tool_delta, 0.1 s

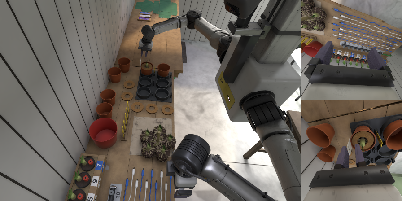R -5 782 1110, -13 99 1, 99 13 -8, 20. L 122 581 180, 0 100 0, 2 0 -100, 94. Base. Camera 956, 4 76 65, 100 -6 0

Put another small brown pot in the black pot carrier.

R506447513501501500500 L500500500 B500500500
